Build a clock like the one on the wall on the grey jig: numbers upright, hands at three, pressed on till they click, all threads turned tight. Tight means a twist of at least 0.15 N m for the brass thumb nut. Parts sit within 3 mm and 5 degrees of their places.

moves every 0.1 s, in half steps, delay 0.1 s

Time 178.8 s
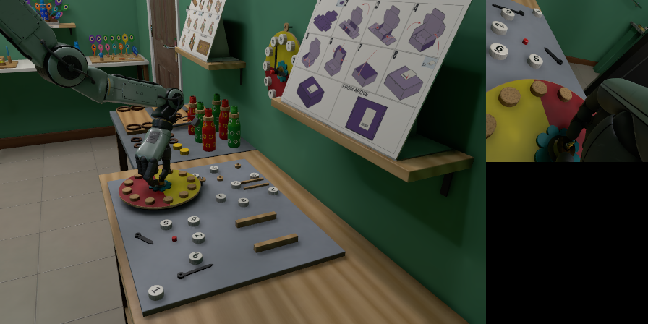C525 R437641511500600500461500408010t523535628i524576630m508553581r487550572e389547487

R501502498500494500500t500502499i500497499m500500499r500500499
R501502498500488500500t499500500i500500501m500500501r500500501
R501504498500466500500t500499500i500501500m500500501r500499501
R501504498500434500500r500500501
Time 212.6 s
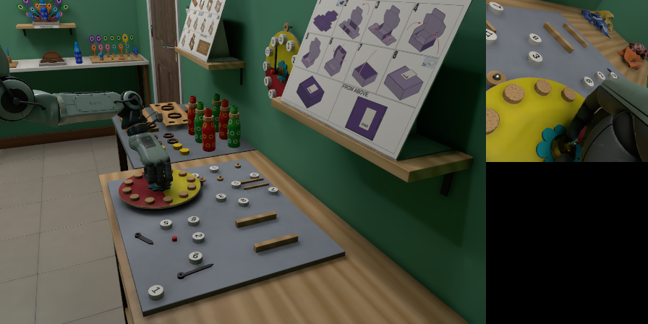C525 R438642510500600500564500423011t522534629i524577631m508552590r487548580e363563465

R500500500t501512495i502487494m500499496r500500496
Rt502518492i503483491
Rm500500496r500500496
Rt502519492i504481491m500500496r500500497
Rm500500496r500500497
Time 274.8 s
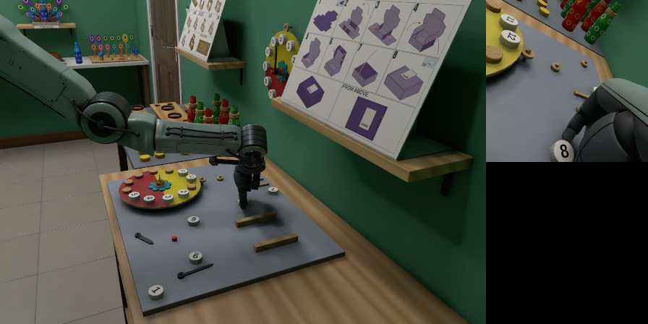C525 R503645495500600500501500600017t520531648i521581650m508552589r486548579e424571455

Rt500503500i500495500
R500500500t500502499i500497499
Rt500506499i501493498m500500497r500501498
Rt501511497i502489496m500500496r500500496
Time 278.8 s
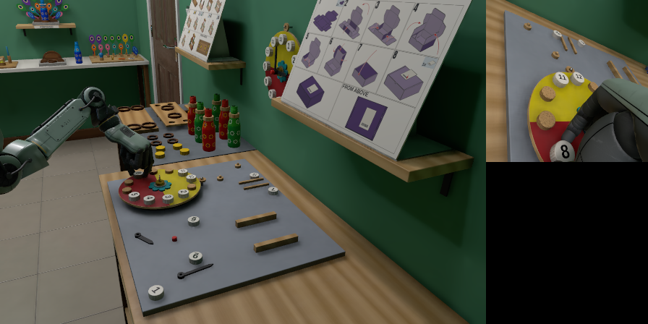C525 R418639526500600500597500475014t520533648i520578649m508554576r486551567e351605455

hold
Rt500509498i501490498r500501500
Rt500504499i500496499
Rt500499500i500501500r500499500
Rr500499500
Rt500499500
Rt500499500i500501500
Rt500498500i500502500
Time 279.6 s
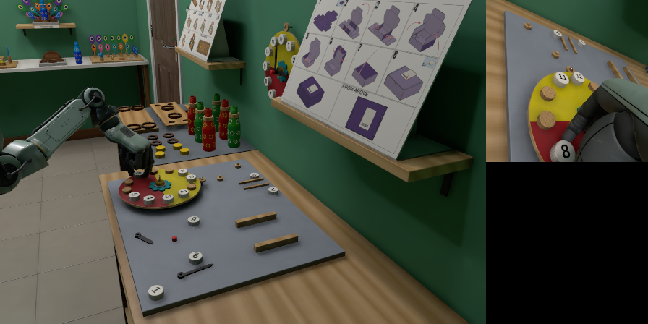C525 R418640526500600500597500475018t519531648i520580650m508554576r486551567e351605454

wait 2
Ri499502500
R500498500
R500492500
R500484500m500499503r500499503
R500470500t500499500i500501500m500498508r500499506
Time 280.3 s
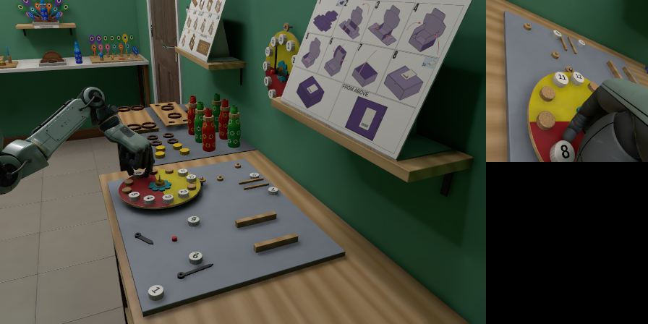C525 R418638526500600500597500475020t519530648i520583650m508554576r486551567e351605455

R501458498t500498500i500502500m500498509r500500508
R515452484499502502500t500496500i499503500m500500508r500499507
R534450463499506502500m500500506r500499506
R548456444500510500500m500500503r500499504
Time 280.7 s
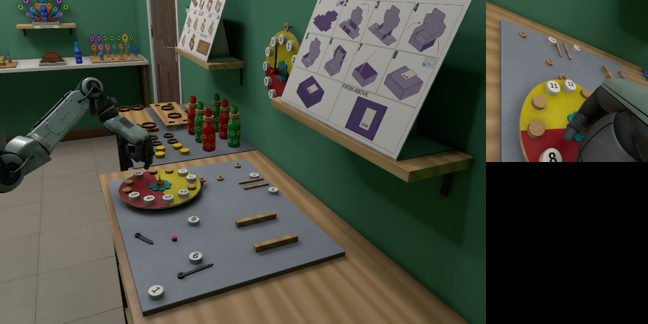C525 R421629523500600500596500473023t519527648i520585650m508552586r486549576e353605457

R558464431500514500500i500501500m500500503
R564480423500514500500
R568496421498514499500r500500501
R570508420498516499500
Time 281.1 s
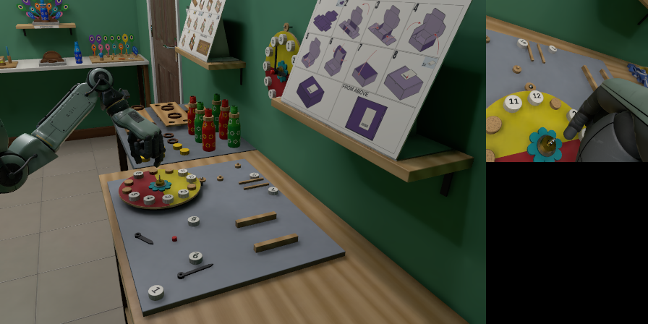C525 R432623510499600501594501465025t519526648i520587650m508552589r486549579e355605456

R570514420498516499500
R568516419498514499500
R567518420498514499500
R568522421500516497500
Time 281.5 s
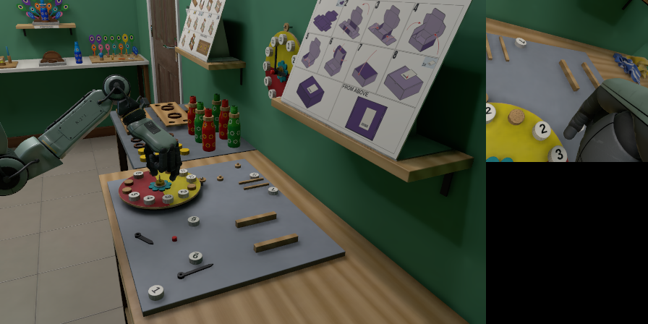C525 R449626490499600501589501454025t519526648i520587650m508552589r486549580e358605454

R567524423497516498500
R564528428497514498500
R556532437500512497500
R541532453500508497500
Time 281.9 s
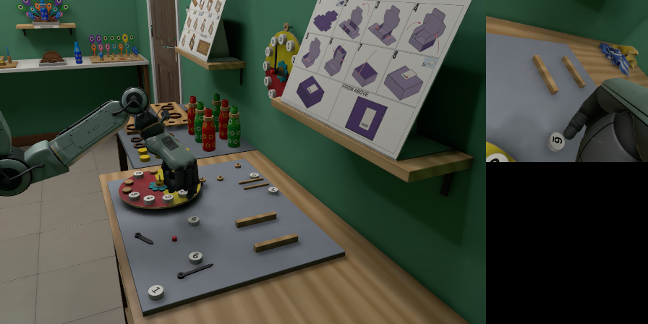C525 R461630475499600500584501446025t519526648i520587650m508552589r486549580e362604453

R526526470498506499500
R513516487
hold
R500500500
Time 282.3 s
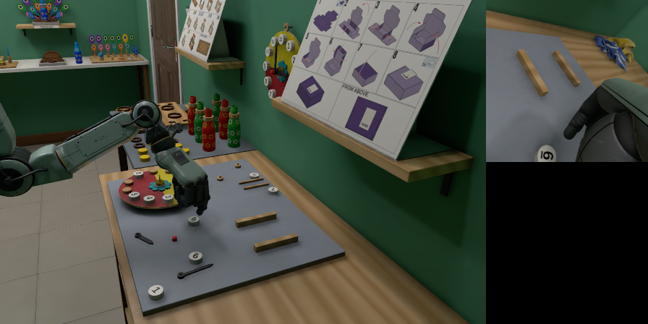C525 R468636468499600500581501442025t519526648i520587650m508552589r486549580e364604453

hold
hold
R503508502
R505518506498498499500
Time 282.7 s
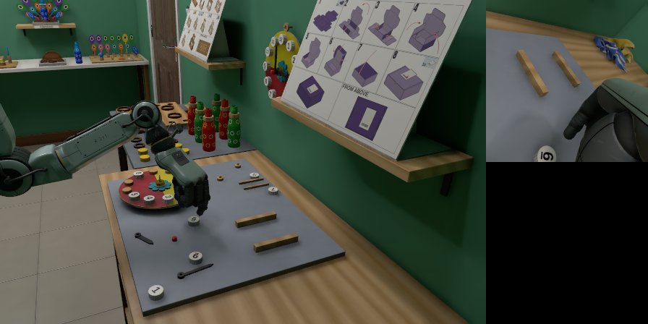C525 R468636468500600500581500442025t519526648i520587650m508552589r486549580e364604453

R505530506
R502538504501498498500
R499536502t500503500i500496500
R500526500t500504500
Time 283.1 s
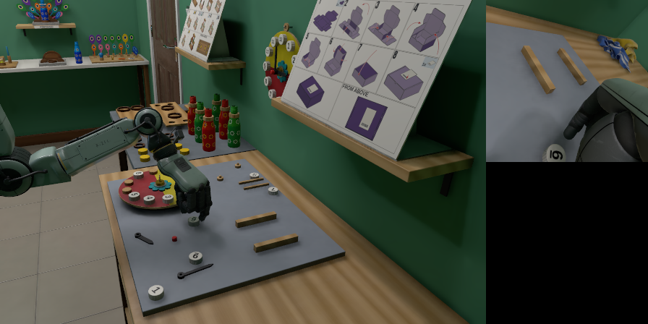C525 R469643469500600500582500443025t519526648i520587650m508552589r486549580e363604452

R500514500i500496500
Rt500503500i500496500
R500502500t500503500i500496500
Ri500496500
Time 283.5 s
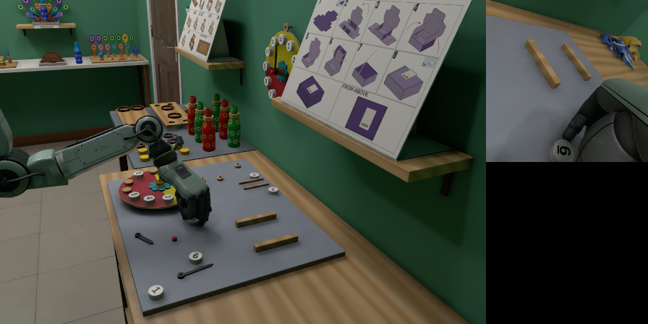C525 R469645469500600500582500443018t519530648i520582650m508552589r486549580e362604452

Rt500503500i500496500
Ri501495500
Rt500499500i500499500
R500494500t501504499i501494498m500500499r500500499
R499488502t501509498i501490497m500499496r500500496
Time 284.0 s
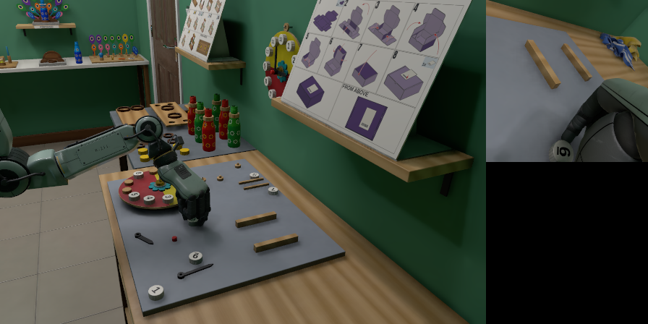C525 R469645469501600500582500443016t519531648i520580650m508552590r486549580e362604452

R495482504500494500500t501512497i501489497
R487478507500484500500m500500496r500500496
R473470515500470500500t501512498m500500496r500500497
R463462522500456500500m500500496r500500497
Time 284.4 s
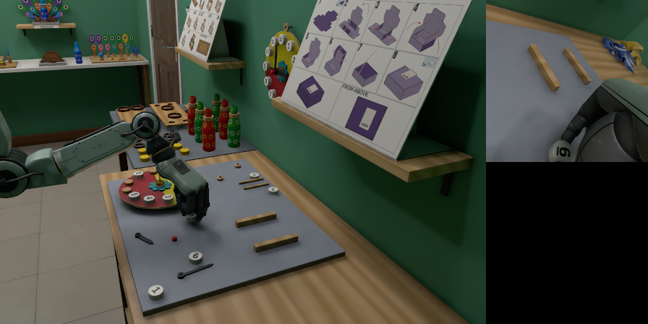C525 R467641470500600500587500450013t520532648i521578649m508552585r486549575e359605451

R455456526500446500500m500500496r500501497
R450456529500440500500
R448464531500438500500m500500496r500501497
R448474531502438501500
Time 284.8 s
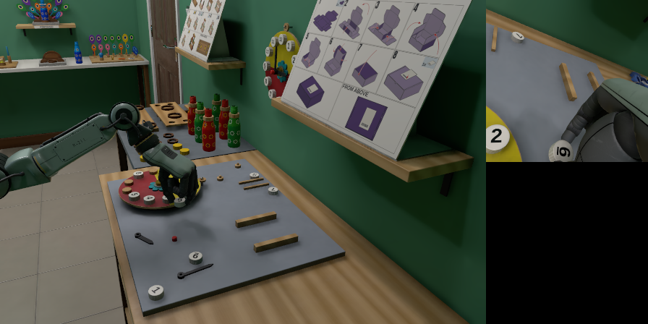C525 R458633475501600499599499484013t520533648i520578650m508552581r486550572e351606448

R448486531500436503500m500500497r500501497
R448494531500436503500t501511497m500501498r500501497
R448498531502438501500
R447502530502438501500
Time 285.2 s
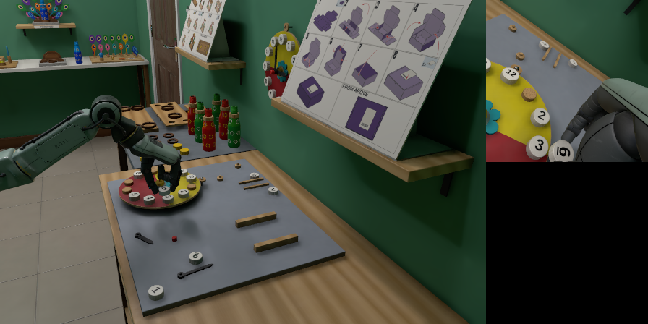C525 R446629482501600499595500532013t520533648i520578650m509552577r486551569e344606445

R448502531502438501500i502489497m500502499r500501499
R448502531502438501500
R448504531500436503500
R448504531500436503500
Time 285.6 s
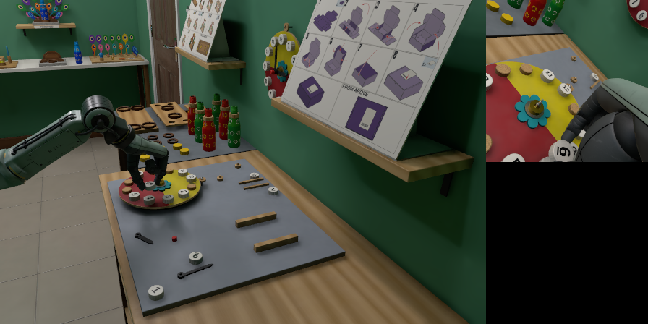C525 R433629490501600499566500575015t520533648i521578650m508554576r486552567e340606444

R448504531500438503500
R448508531500438503500
R452516529500440503500
R456522527500446503500
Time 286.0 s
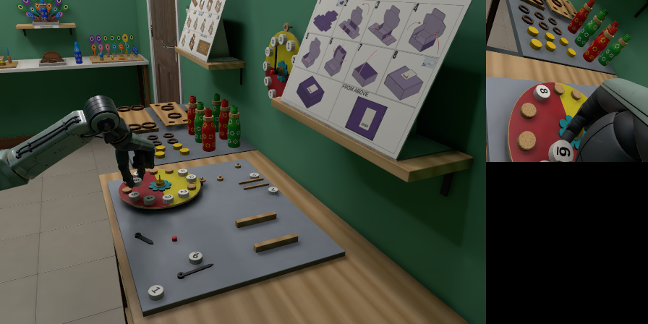C525 R423630496501600499529500596015t520533648i521578650m508554576r486552567e342606445

R466524521500458503500
R477522513500472503500
R488514506500486503500
hold
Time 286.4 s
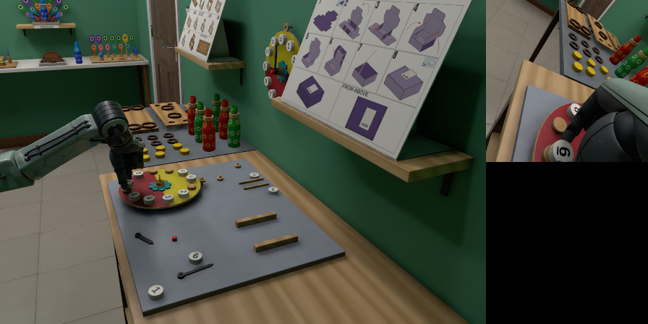C525 R416635500501600499497501600015t520533648i521578650m508554576r486552567e344606445

R500500500502500501500
hold
hold
R500506500500502500500
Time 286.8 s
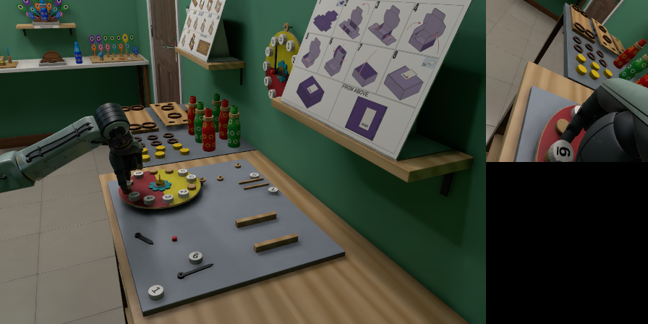C525 R415635500500600500495500600015t520533648i521578650m508554576r486552567e344606445

R500516500500504500500
R500520500
R499518502
R502510501
